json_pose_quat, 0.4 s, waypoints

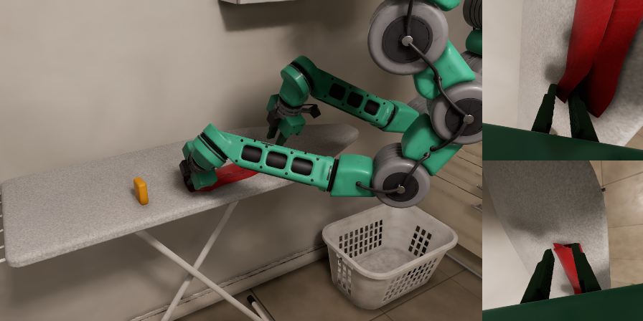R 368 129 960, 42 -12 -90, -87 24 -43, 32. L 465 358 902, 69 -19 -69, -67 19 -72, 22. Base. Camera -310 908 1453, 64 -61 -47, -69 -72 0
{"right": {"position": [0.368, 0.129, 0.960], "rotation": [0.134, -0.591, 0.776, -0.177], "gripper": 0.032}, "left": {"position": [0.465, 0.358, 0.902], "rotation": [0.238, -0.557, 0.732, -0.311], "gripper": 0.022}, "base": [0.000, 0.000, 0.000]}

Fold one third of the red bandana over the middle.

{"right": {"rotation": [0.133, -0.593, 0.774, -0.177]}, "left": {"position": [0.463, 0.358, 0.900], "gripper": 0.007}}
